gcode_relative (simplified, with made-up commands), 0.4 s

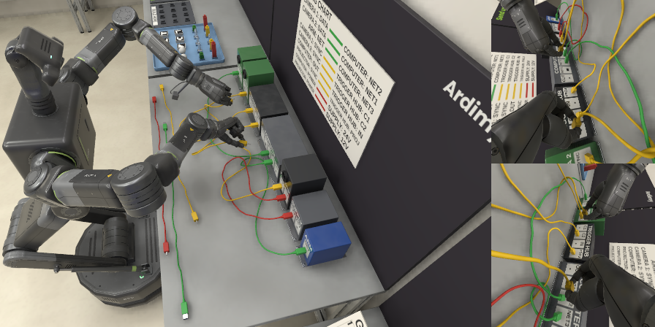R 607 -83 972, 65 -29 -71, 40 91 0, 2, tips 15 36 124, 16 61 125, 7 45 63, -10 43 56, -22 42 51. L 606 150 971, 64 29 -71, -41 91 0, 3, tips 14 -35 124, 16 -60 125, 7 -45 63, -10 -43 56, -22 -42 51. Base. Camera 443 -815 1777, 15 61 -78, 97 -23 0

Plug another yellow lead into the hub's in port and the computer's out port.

T1 G91 G1 X24.9 Y36.6 Z-17.5 A0.1 B0.2 C14.8 S0.0
T2 G91 G1 X27.1 Y-41.1 Z-18.1 A-0.3 B0.2 C-15.3 S0.0
